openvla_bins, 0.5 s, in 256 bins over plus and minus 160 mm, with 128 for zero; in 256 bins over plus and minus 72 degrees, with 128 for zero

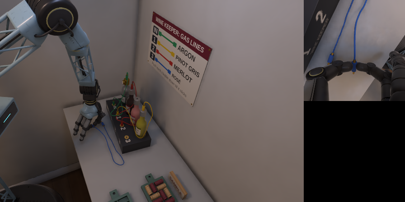R -349 151 1154, -11 81 58, -60 41 -69, 6, tips 0 -16 157, 30 102 173, 0 14 158, -30 98 175. Base. Camera 942, 12 -76 -64

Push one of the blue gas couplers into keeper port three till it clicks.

185 125 91 111 131 83 0 128 128 128 128 124 130 128 128 128 128 126 129 128 128 128
